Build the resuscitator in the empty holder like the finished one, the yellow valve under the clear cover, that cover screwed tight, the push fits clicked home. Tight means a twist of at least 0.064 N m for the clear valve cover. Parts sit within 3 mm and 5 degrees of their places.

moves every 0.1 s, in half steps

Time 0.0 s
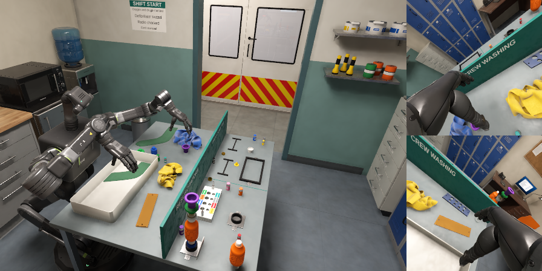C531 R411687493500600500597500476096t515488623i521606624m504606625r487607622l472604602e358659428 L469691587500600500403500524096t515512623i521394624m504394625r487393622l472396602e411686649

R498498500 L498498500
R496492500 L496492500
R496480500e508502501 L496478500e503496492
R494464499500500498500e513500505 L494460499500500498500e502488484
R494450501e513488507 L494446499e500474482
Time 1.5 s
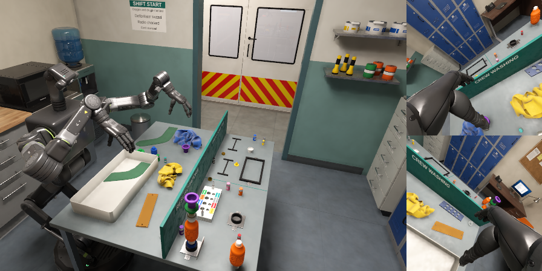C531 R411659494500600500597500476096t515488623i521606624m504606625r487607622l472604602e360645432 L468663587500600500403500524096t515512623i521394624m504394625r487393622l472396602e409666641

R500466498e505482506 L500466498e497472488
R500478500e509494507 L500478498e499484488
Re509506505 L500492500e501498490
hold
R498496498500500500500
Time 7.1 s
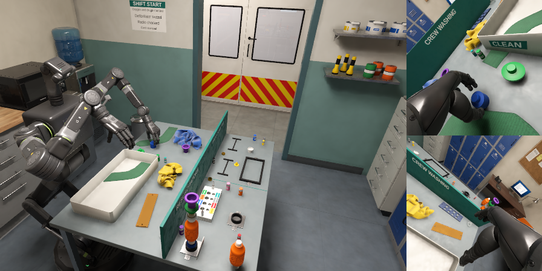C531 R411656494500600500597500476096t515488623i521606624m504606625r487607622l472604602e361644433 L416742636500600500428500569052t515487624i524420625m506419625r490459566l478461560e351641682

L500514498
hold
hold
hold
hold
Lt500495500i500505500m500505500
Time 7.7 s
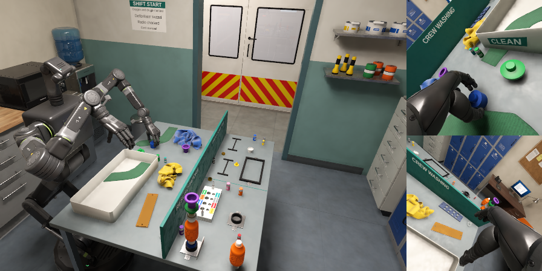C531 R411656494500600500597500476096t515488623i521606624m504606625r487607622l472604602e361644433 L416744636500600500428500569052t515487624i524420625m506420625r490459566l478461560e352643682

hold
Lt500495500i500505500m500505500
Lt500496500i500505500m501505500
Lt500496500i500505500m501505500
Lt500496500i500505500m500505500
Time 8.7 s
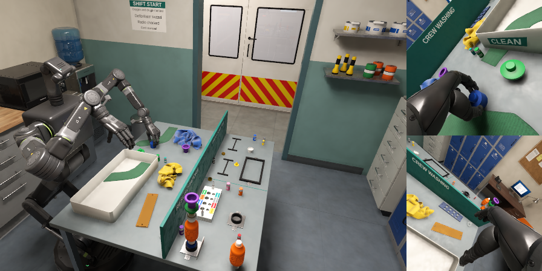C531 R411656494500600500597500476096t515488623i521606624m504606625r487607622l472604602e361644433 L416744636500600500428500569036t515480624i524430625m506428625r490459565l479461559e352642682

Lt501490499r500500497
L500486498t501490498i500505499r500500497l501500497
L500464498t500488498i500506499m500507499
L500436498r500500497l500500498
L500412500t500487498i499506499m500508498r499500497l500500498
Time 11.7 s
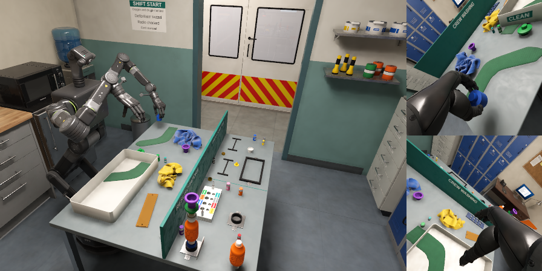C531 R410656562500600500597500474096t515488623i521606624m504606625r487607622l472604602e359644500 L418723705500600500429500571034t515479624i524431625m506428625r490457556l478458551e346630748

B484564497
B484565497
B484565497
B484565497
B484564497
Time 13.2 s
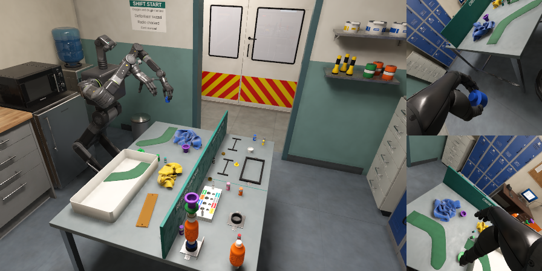C531 R411656653500600500596500471096t515488623i521606624m504606625r487607622l472604602e359644593 L423723795500600500431500573034t515479624i524431625m506428625r490457556l478458551e353630841

B493529498
B494524499
B495520499
B496515500
B498509500
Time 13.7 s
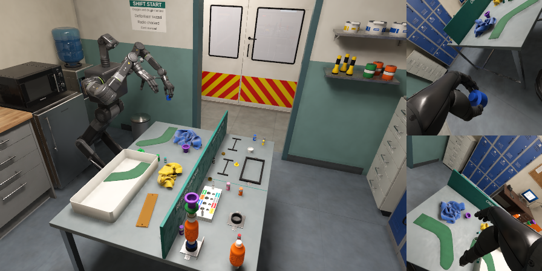C531 R411656664500600500596500471096t515488623i521606624m504606625r487607622l472604602e359644606 L424723806500600500432500573034t515479624i524431625m506429625r490457556l478458551e354630854

B499504500
B500503496
B499508489
B499515480
B499522471
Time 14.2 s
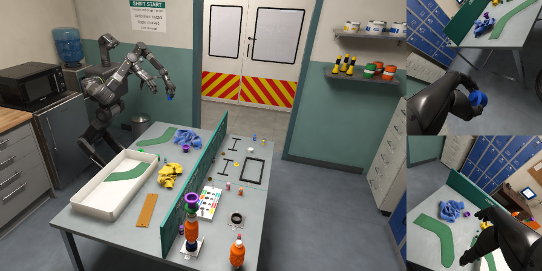C531 R410656664500600500594500467096t515488623i521606624m504606625r487607622l472604602e356644609 L428723805500600500435500576034t515479624i524431625m506429625r490457556l478458551e358630857

B499529463
B499535455
B499540447
B499544441
B500549436
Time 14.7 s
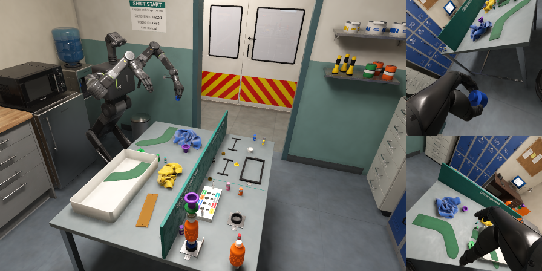C531 R404656668500600500588500452096t515488623i521606624m504606625r487607622l472604602e341643623 L445723804500600500448500585034t515479624i524431625m506429625r490457556l478458551e387630867

B500553430
B500556426
B500559422
B501562419
B501562418
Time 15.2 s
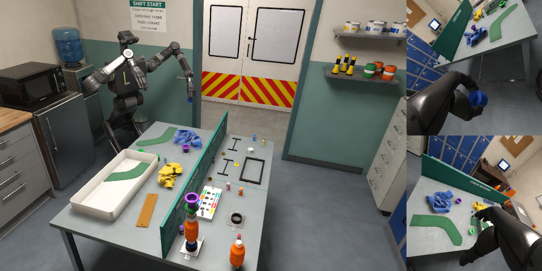C531 R395655677500600500569500427096t515488623i521606624m504606625r487607622l472604602e323644649 L476723794500600500476500597034t515479624i524431625m506429625r490457556l478458551e434630871

B501564415
B500564416
B500562418
B500560420
B501558423
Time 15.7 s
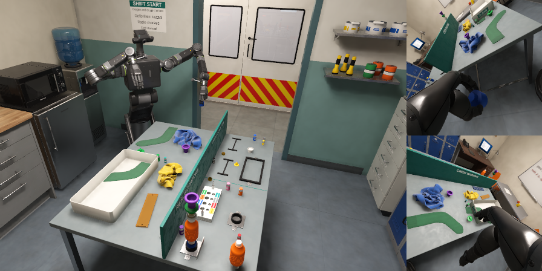C531 R389655688500600500543500410096t515488623i521606624m504606625r487607622l472604602e312644684 L502723775500600500507500600034t515479624i524431625m506429625r490457556l478458551e485630861

B500557426
B500552432
B500549435
B500544441
B499539449
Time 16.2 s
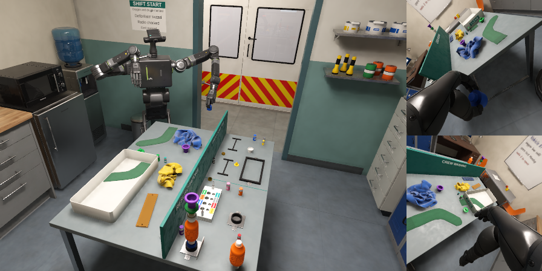C531 R388656697500600500521500402096t515488623i521606624m504606625r487607622l472604602e311644713 L518723755500600500531500595034t515479624i524431625m506429625r490457556l478458551e524630841

Lt500483496 B499533456
B499527465
B499520473
B499514481
B499507490
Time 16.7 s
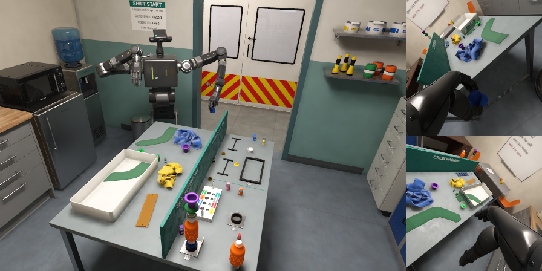C531 R387656701500600500510500401096t515488623i521606624m504606625r487607622l472604602e313644727 L523723744500600500541500591034t514479624i524431625m506428625r490457556l478458551e540630828

B500503497
B502503500
B503507500
B505512500
B506516500
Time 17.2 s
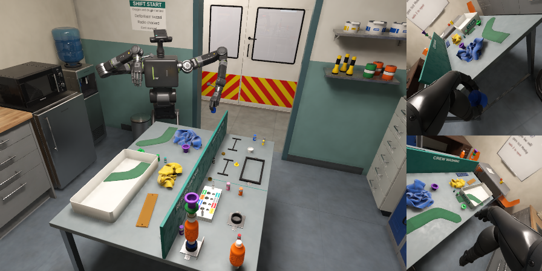C531 R390656700500600500510500400096t515488623i521606624m504606625r487607622l472604602e317644727 L526723743500600500541500591034t514479624i524431625m506428625r490457556l478458551e544630827

B508519500
B509523500
B511526500
B512530500
B514533500
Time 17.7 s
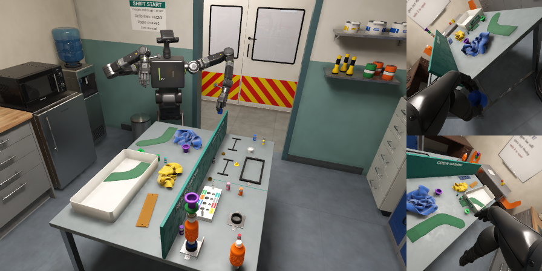C531 R405656696500600500510500400096t515488623i521606624m504606625r487607622l472604602e330643723 L541723739500600500541500591034t514479624i524431625m506428625r490457556l478458551e557630823

B515536500
B517540500
B518543500
B519545500
B520549500
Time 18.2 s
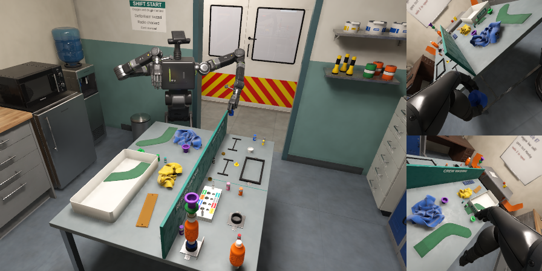C531 R428656689500600500510500400096t515488623i521606624m504606625r487607622l472604602e353643716 L564723732500600500541500591034t514479624i524431625m506428625r490457556l478458551e579630816

Lt502483497m500510497 B521551500
B522554501
B523557501
B524558500
B525560499
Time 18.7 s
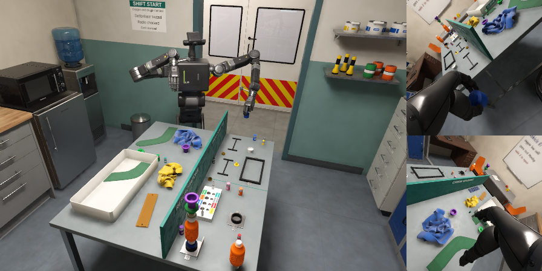C531 R459656680500600500510500400096t515488623i521606624m504606625r487607622l472604602e383643707 L595723723500600500541500591035t515479624i524431625m506429625r490457556l478458551e610630807

B526561500
B526563500
B527565500
B527565500
B528566500
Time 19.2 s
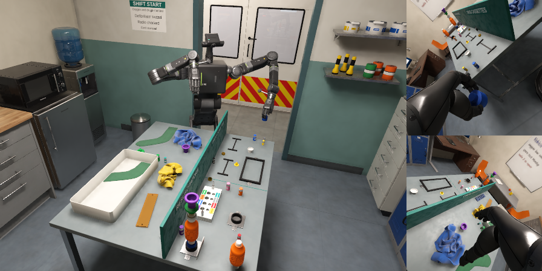C531 R495656669500600500510500400096t515488623i521606624m504606625r487607622l472604602e418643696 L631723712500600500541500591035t515479624i524431625m506429625r490457556l478458551e645630796

B528566500
B528567500
B528568500
B527567500
B527566501
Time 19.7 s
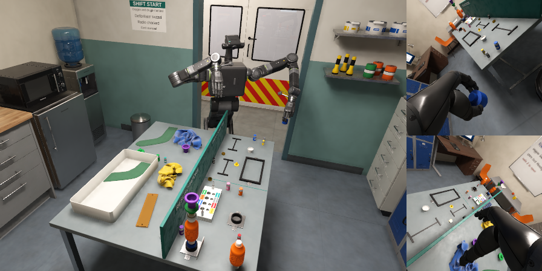C531 R533656657500600500510500400096t515488623i521606624m504606625r487607622l472604602e456643685 L668723700500600500541500591035t515479624i524431625m506429625r490457556l478458551e682630785

B527566501
B527566500
B527565499
B527563500
B526562500
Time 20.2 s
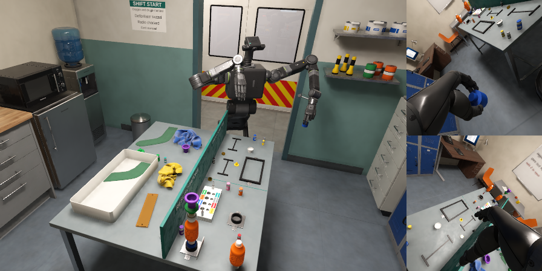C531 R569656646500600500510500401096t515488623i521606624m504606625r487607622l472604602e492644674 L704723689500600500541500591035t515479624i524431625m506429625r490457556l478458551e719630774

B524559500
B524559500
B524556500
B523555500
B521552500
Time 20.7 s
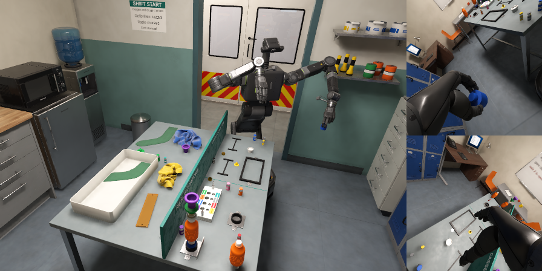C531 R600656637500600500510500400096t515488623i521606624m504606625r487607622l472604602e523644664 L736723680500600500541500591035t515479624i524431625m506429625r490457556l478458551e750630765

B520550500
B519545500
B518542500
B517541500
B515538500
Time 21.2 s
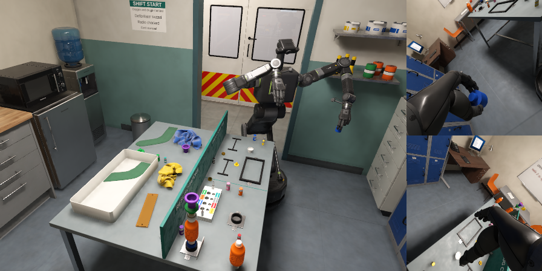C531 R624656629500600500510500400096t515488623i521606624m504606625r487607622l472604602e549644657 L760723672500600500541500591035t515479624i524431625m506429625r490457556l478458551e776630757

B514533500
B513530500
B511527500
B509523500
B508519500
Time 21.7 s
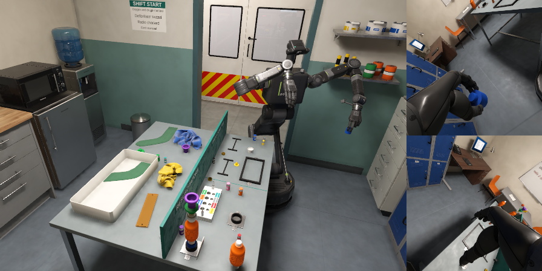C531 R640656625500600500510500400096t515488623i521606624m504606625r487607622l472604602e565644652 L775723668500600500541500591035t515479624i524431625m506429625r490457556l478458551e792630752

B507515500
B505512500
B503508500
B501504500
B501502499
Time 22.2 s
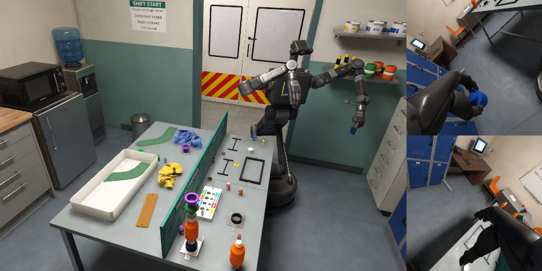C531 R644656623500600500510500400096t515488623i521606624m504606625r487607622l472604602e571644650 L780723666500600500541500591035t515479624i524431625m506429625r490457556l478458551e798630750

B502503495
B505505489
B507508483
B510512478
B512515472
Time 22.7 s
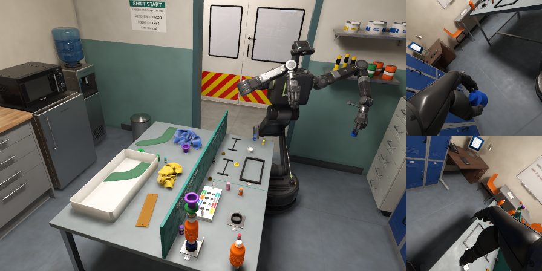C531 R642656622500600500504500400096t515488623i521606624m504606625r487607622l472604602e571643652 L780723657500600500546500589035t515479624i524431625m506429625r490457556l478458551e802630742

B514517467
B516519462
B519522457
B521525451
B523527446
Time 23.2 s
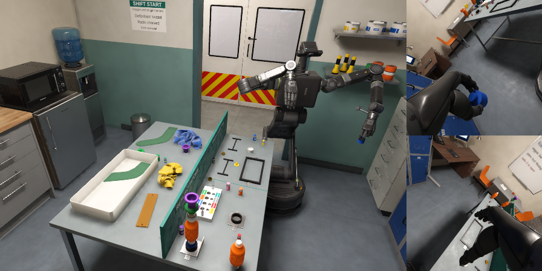C531 R638656618500600500488500401096t515488623i521606624m504606625r487607622l472604602e572643658 L780723631500600500560500580035t515479624i524431625m506429625r490457556l478458551e814630713

B525528443
B527530440
B529532436
B530534431
B532536426
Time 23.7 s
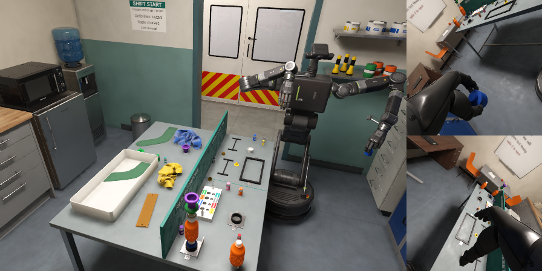C531 R630656614500600500465500406096t515488623i521606624m504606625r487607622l472604602e575644668 L770723592500600500577500564035t515479624i524431625m506429625r490457556l478458551e823630665

B533537424
B535538423
B537540419
B537541418
B538541416
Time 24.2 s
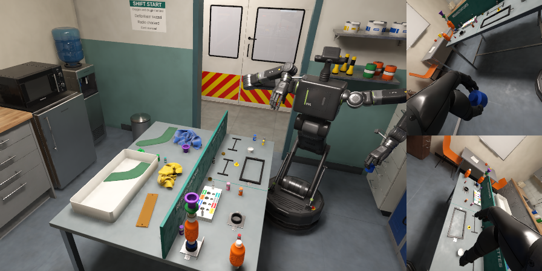C531 R618656611500600500439500421096t515488623i521606624m504606625r487607622l472604602e582644679 L747723549500600500592500538035t515479624i524431625m506429625r490457556l478458551e818630604

B538541415
B539542413
B540543412
B540543412
Lt500482496 B539543412
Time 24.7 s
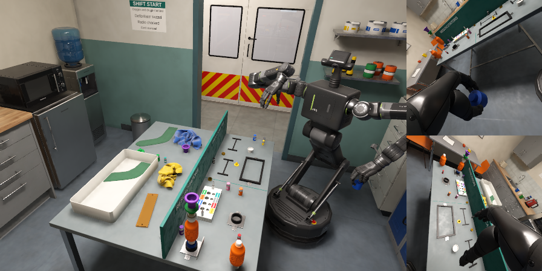C531 R606656612500600500417500444096t515488623i521606624m504606625r487607622l472604602e593644688 L707723512500600500600500507035t515479624i524431625m506429625r490457556l478458551e793630541

B538542414
B539542414
B539541415
B538541416
B536540419
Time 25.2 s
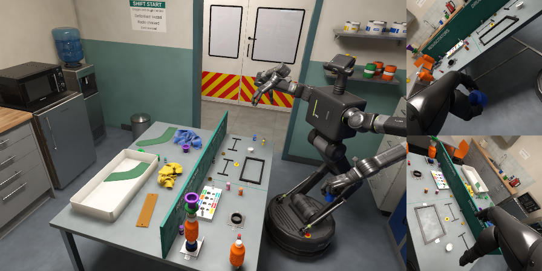C531 R594656616500600500404500473096t515488623i521606624m504606625r487607622l472604602e606644693 L660723490500600500597500475034t514479624i524431625m506429625r490457556l478458551e750630491

B536539419
B534538423
B533536426
B531535430
B530534432
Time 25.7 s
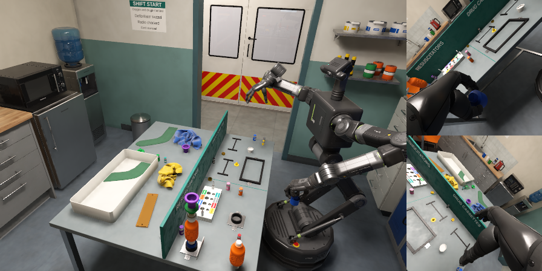C531 R586656624500600500400500501096t515488623i521606624m504606625r487607622l472604602e619644694 L614723484500600500586500450034t514479624i524431625m506429625r490457556l478458551e700630460

B528532436
B526529441
Lt502482496i499507499 B524527445
B522526449
B520524453
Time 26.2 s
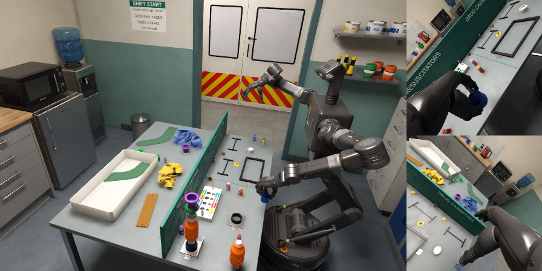C531 R581656631500600500402500522096t515488623i521606624m504606625r487607622l472604602e628644692 L579723488500600500574500433035t515479624i524431625m506429625r490457556l478458551e657630446

B518521458
B516518464
B513516470
B510513475
B508510480
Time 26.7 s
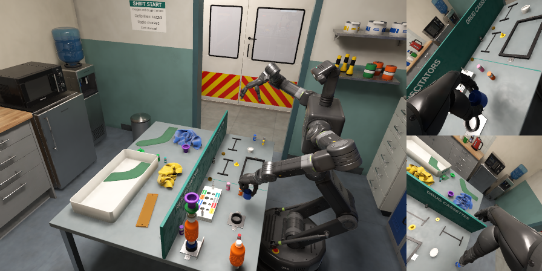C531 R578656635500600500406500533096t515488623i521606624m504606625r487607622l472604602e633644690 L560723494500600500565500424035t515479624i524431625m506429625r490457556l478458551e630630442

B506507486
B504504492
hold
hold
hold
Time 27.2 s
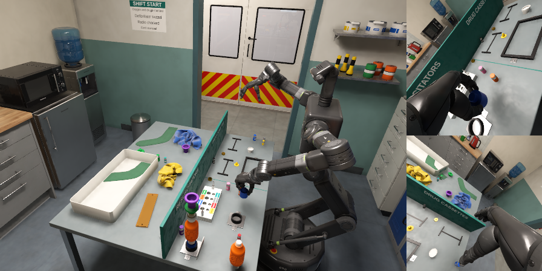C531 R578656636500600500406500535096t515488623i521606624m504606625r487607622l472604602e634644690 L557723495500600500564500423035t515479624i524431625m506429625r490457556l478458551e624630442

hold
hold
hold
hold
hold
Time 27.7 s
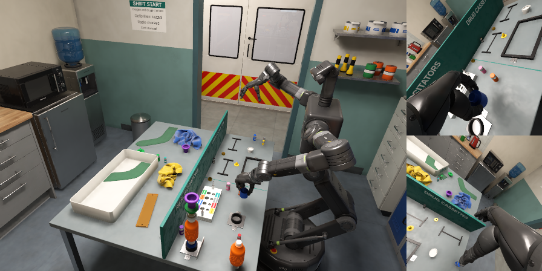C531 R578656635500600500406500535096t515488623i521606624m504606625r487607622l472604602e634643690 L557723495500600500564500423035t515479624i524431625m506429625r490457556l478458551e625630442

L498498500
L485500491500494500500
L470504481500488500500
L451508471500482502500
L436510462500476502500
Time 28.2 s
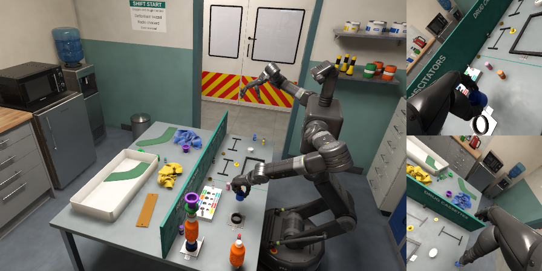C531 R578656635500600500406500535096t515488623i521606624m504606625r487607622l472604602e634643690 L550724490500600500570500429035t515479624i524431625m506429625r490457556l478458551e623632442

L423518453500472500500
L421524452498470500500
L429530457498474500500
L444532465500478502500
L468532479
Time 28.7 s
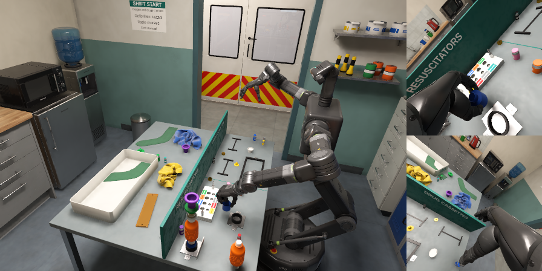C531 R578656636500600500406500535096t515488623i521606624m504606625r487607622l472604602e634644690 L533732480500600501584500446035t515479624i524431625m506429625r490457556l478458551e614642442

L487530491
L500520500498500500500
hold
hold
hold
hold
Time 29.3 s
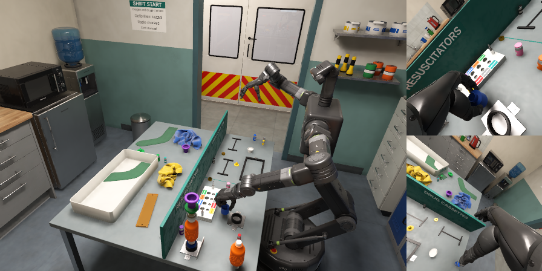C531 R578656636500600500406500535096t515488623i521606624m504606625r487607622l472604602e634644690 L532735479500600500584500446035t515479624i524431625m506429625r490457556l478458551e613645442

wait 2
L503500506
L505504508
L505506510
L503508506
L500508504
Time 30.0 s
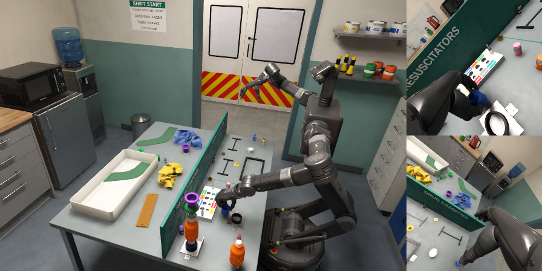C531 R578656636500600500406500535096t515488623i521606624m504606625r487607622l472604602e634644690 L533737480500600500584500446035t515479624i524431625m506429625r490457556l478458551e612646442

L500510502500498500500
L502510502
L502510502
L500510502
L500510502
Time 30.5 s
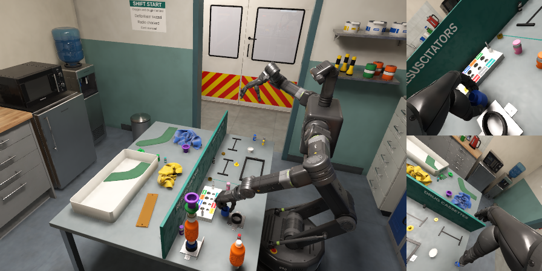C531 R578656636500600500406500535096t515488623i521606624m504606625r487607622l472604602e634644690 L533740480500600500585500447035t515479624i524431625m506429625r490457556l478458551e612648442

L500510502
L502508502
L502510502
L502510502
L500508502
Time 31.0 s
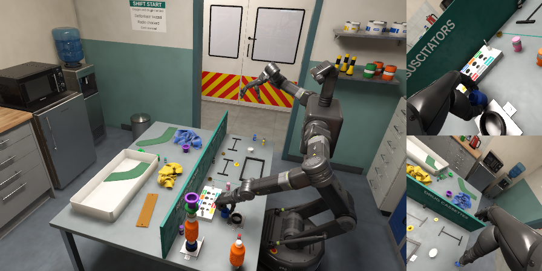C531 R578656636500600500406500535096t515488623i521606624m504606625r487607622l472604602e634644690 L533743480500600500585500447035t515479624i524431625m506429625r490457556l478458551e611650442

hold
hold
L502498502
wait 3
Lt501488498i499505499m500506498
L500496500t500497500i500501500m500501500
L500494502t500501500i500499500m500499500
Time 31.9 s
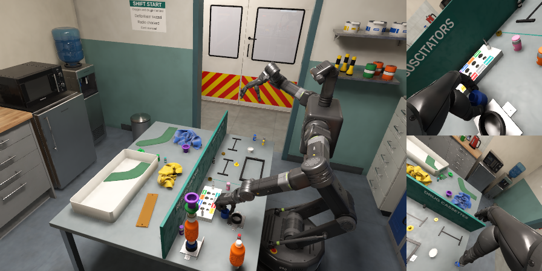C531 R578656636500600500406500535096t515488623i521606624m504606625r487607622l472604602e634644690 L533744480500600500585500447036t515480625i524430626m506428625r490457556l478458551e611650442

L500488502t500501500i500498500m500499500
L502468502t500502500i500498500m500498500
L502446500t500502500i500497500m500498500
L500436498t500506500i500492500m500493500r500501502l500501501
L497440490t500510500i500487500m500489500r500502506l501503503
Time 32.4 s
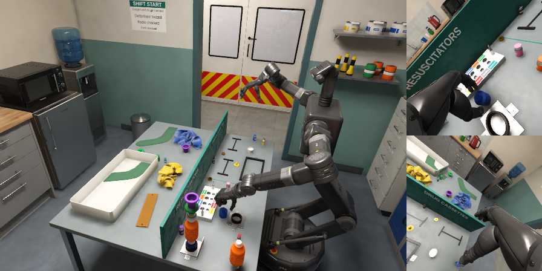C531 R578656636500600500406500535096t515488623i521606624m504606625r487607622l472604602e634644690 L533734479500600500585500447046t515485625i524424626m506423626r490458557l478459551e613644442

L492448465500496500500t500512500i500486500m500487500l501502505
L485450435500492500500r501502504
L481448409500488500500r500500505l500500502
L478444398500486500500t500501500l500500502
L477444394500486500500
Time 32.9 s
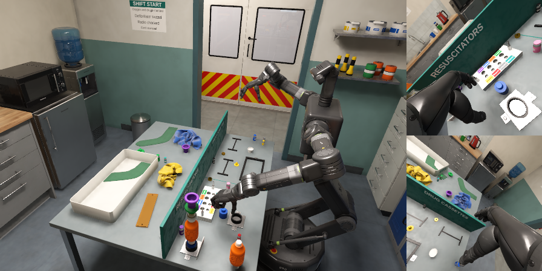C531 R578656635500600500406500535096t515488623i521606624m504606625r487607622l472604602e634644690 L529721460500600500589500454068t515495625i524412626m506412625r490460565l478461557e618640441

L475444394500486500500r500500502
L475444394500486500500l501500502
L476444396498486500500
L477444394498486500500
L478446398498488500500l500500501
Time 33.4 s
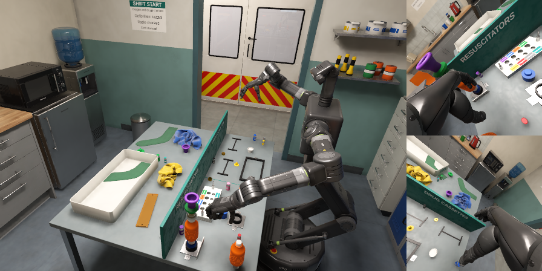C531 R578656636500600500406500535096t515488623i521606624m504606625r487607622l472604602e634644690 L523708434500600500594500465068t515495625i524412626m506412625r490460566l479461559e618642440

L479456408500488500500
L482470423500490500500
L491496455
L498516482
L500518498
